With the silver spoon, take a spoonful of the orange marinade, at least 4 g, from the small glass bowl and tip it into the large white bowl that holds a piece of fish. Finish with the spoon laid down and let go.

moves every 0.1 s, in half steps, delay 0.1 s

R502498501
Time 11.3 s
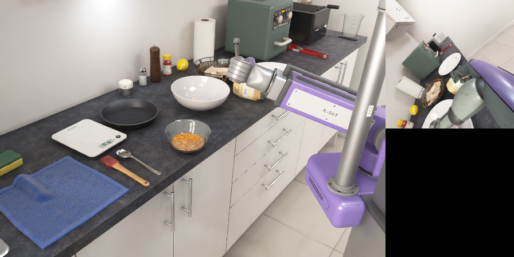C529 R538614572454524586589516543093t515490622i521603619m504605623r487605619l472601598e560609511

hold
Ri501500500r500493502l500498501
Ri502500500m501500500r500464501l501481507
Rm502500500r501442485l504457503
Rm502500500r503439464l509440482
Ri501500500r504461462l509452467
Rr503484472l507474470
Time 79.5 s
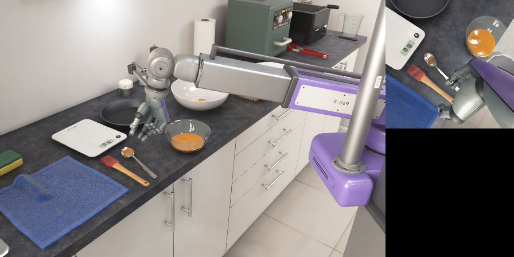C529 R461640481448574457539566564042t515519622i523576623m507576623r492532578l482532570e505590484

hold
hold
hold
hold
hold
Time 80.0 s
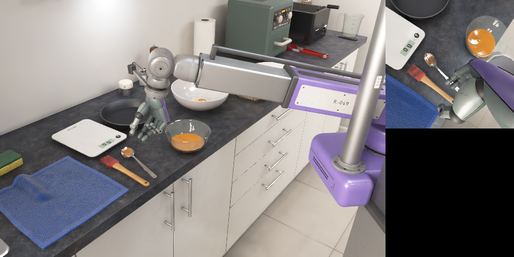C529 R461640481448574457539566564042t515519622i523576623m507576623r492532578l482532570e505590484

hold
hold
hold
hold
hold
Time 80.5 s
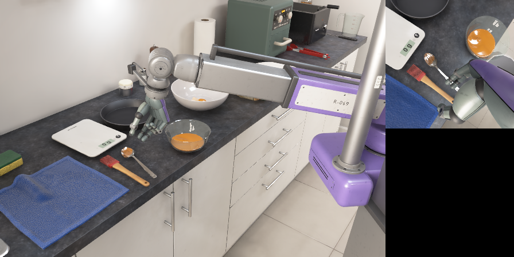C529 R461640481448574457539566564042t515519622i523576623m507576623r492532578l482532570e505590484

done
